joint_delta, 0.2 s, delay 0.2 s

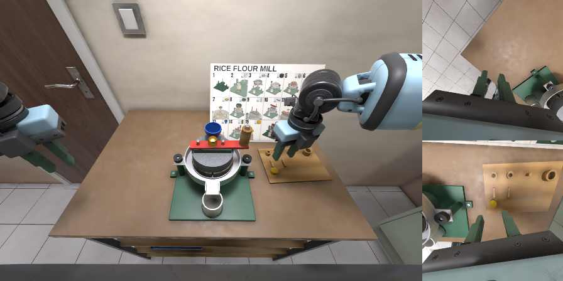R joints 136 46 -115 112 -78 77 47, 465 -221 113, 0 0 -100, 25 -97 0, 40. L joints 149 72 -108 126 -73 96 84, 372 334 202, 0 1 -100, 52 -86 0, 24. Torso joints 429. Base. Head 0 47. Camera 182 0 478, 68 0 -73, 0 -100 0

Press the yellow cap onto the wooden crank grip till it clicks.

R490500497501489491503500 B500500500 E500499
